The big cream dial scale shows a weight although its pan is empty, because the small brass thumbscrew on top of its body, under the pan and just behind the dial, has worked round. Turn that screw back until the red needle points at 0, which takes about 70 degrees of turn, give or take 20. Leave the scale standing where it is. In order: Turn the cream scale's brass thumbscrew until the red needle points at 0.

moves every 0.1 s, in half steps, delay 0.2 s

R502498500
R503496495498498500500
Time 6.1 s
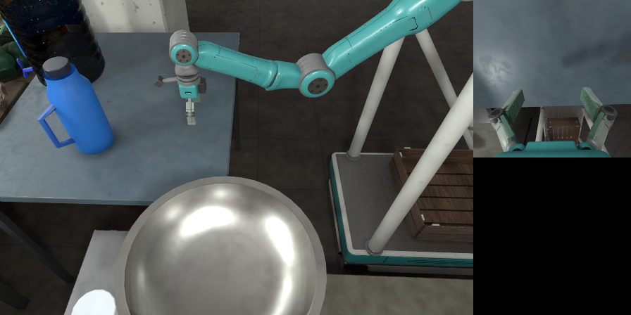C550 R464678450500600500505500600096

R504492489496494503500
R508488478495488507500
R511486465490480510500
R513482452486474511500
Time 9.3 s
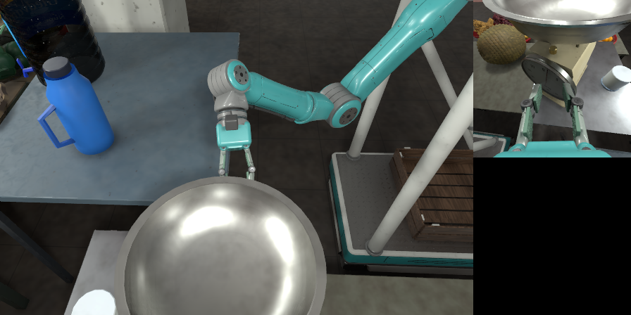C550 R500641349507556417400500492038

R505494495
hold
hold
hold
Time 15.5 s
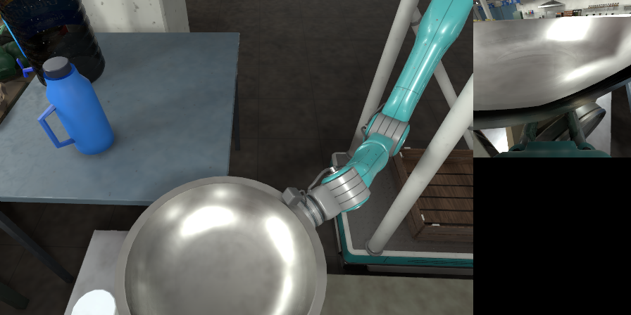C550 R502644315413520455454500589021

hold
hold
R508500500500500498517
hold
hold
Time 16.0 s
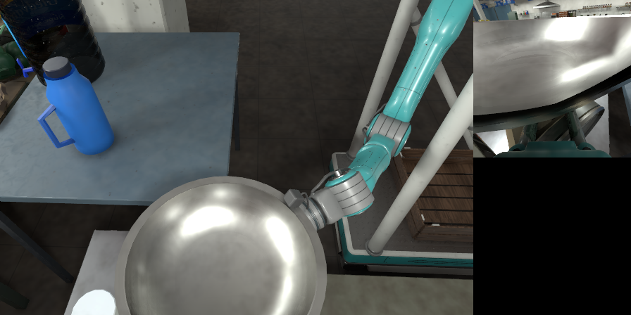C550 R502644315412520458457500590021

hold
hold
hold
R505494505
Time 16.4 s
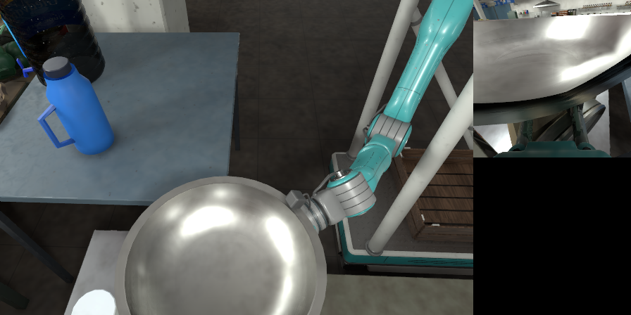C550 R503645315412521458457500590038

R514492507502498500500
R530490514502496500500
R544486524500494500500
R560480532498494500500
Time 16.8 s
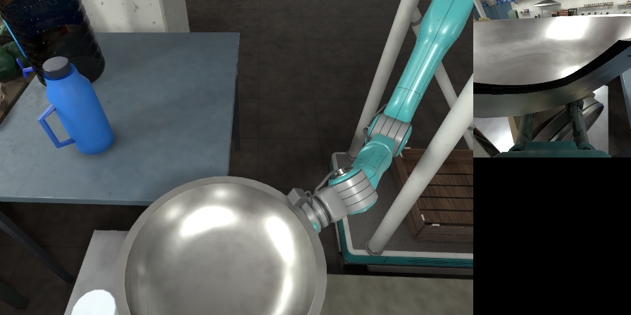C550 R505644316412522457456500590038

R572474540500492500500
R577470545500492500540
R576468550500494500540
R566470543500496500540
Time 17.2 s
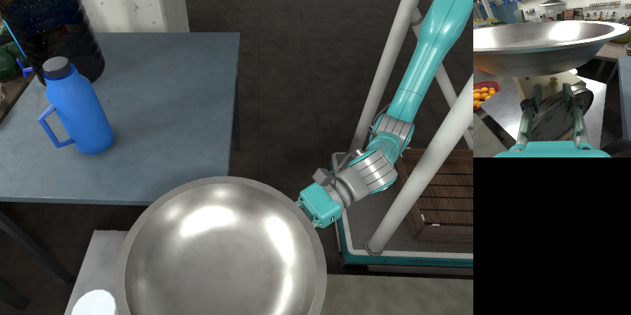C550 R518640323415522452451500587038

R552476532500498500540
R533482522500500500540
R517488513500500500540
R509494504500500500535
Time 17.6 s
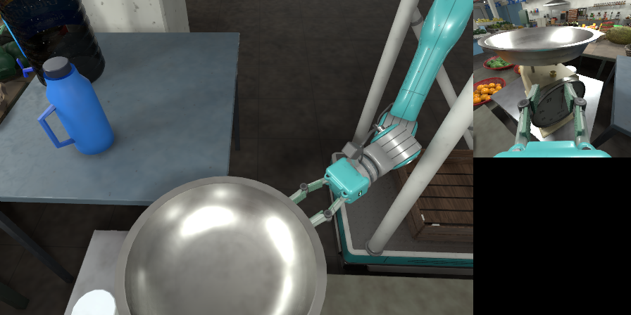C550 R531635332416522450449500586052

hold
hold
hold
hold
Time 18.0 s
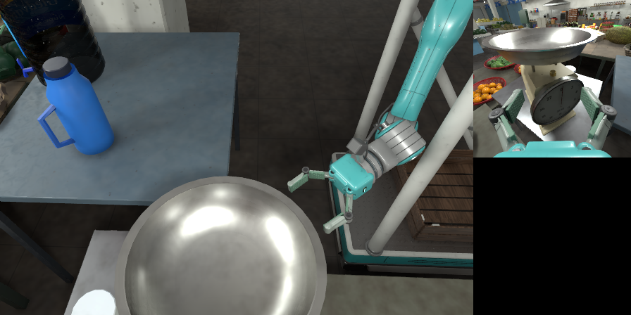C550 R532634332416522450449500586096

hold
hold
hold
hold
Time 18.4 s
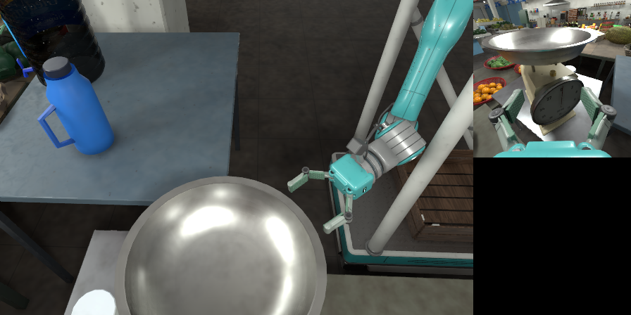C550 R532634332416522450449500586096

hold
hold
hold
hold
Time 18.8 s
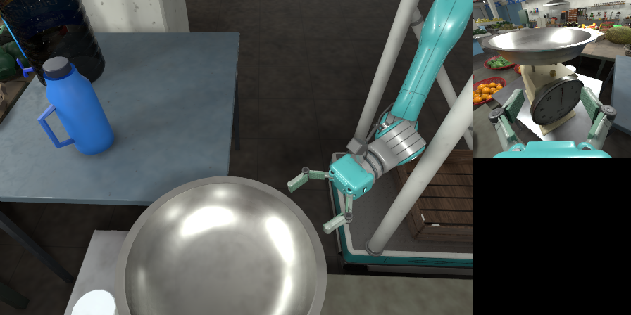C550 R532634332416522450449500586096

done
